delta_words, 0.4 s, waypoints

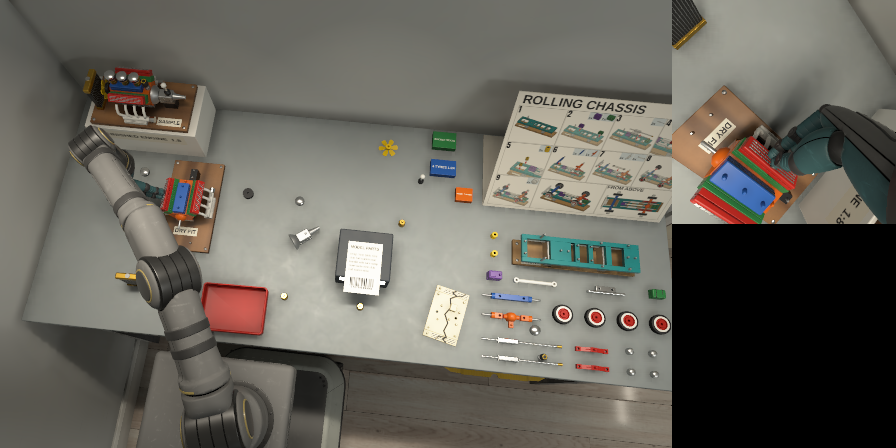R -396 1058 419, 70 71 -6, -70 70 14, 0, tips 10 37 104, 17 42 105, 4 42 105. Base. Camera 1153, 0 95 31, 100 0 0

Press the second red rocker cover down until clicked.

R right 1 away 1 tipaway 0t503509497i499495498m500497499 B500500499
